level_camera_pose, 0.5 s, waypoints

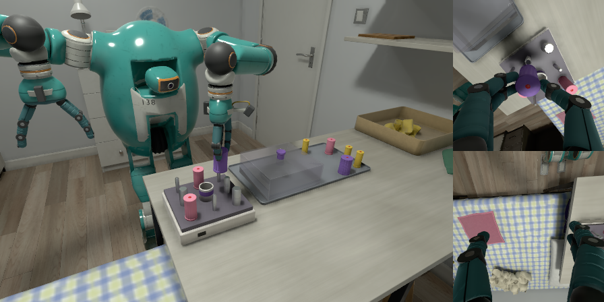R -420 276 601, 0 100 0, 91 0 42, 126, tips 0 -75 146, 12 74 147, -12 74 147. L -14 327 626, 0 100 0, -19 0 -98, 32, tips 0 25 145, 12 -24 146, -12 -24 146. Base. Camera 1310, 0 46 89, 100 0 0
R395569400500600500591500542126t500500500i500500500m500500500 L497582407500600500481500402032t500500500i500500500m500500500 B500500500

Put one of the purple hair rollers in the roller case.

L472586392500600499478499403017t500489497i500509498m500508498
